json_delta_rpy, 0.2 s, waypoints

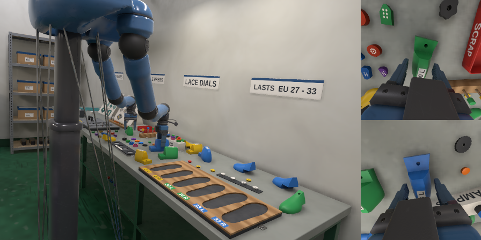R 481 163 48, 0 -1 -100, 22 98 -1, 69. L 474 632 48, 0 0 -100, 97 -26 0, 64. Base. Camera -330 -1114 436, 59 79 -15, 81 -58 9

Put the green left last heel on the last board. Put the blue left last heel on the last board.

{"right": {"position": {"x": -0.3, "y": -0.8, "z": -23.0}, "rotation": {"roll": 0.7, "pitch": -0.1, "yaw": 0.0}}, "left": {"position": {"x": 0.2, "y": -0.4, "z": -22.7}, "rotation": {"roll": 0.1, "pitch": 0.3, "yaw": 0.0}}, "base": {"forward": 0.2, "left": 0.0, "turn_left": 0.0}}
